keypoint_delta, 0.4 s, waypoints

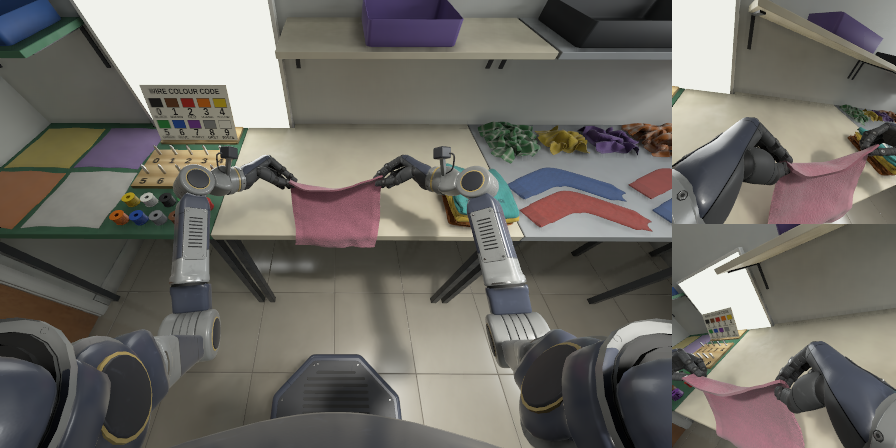R 117 474 476, -82 57 2, 0 -3 100, 0, tips 14 39 124, 20 54 125, 4 54 125, -13 49 122, -28 51 109. L -118 475 475, 82 57 1, -1 3 -100, 0, tips 8 -40 124, 18 -48 125, 3 -52 127, -13 -47 122, -28 -48 109. Base. Head 0 55. Camera 1406, 0 82 57, 100 0 0

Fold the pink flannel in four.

R501520546500499503500500494t503519492i500489496m500495498r500500500l500501500 L501518545498501500498502500t509476491i501513495m501510495r500500500l500500500
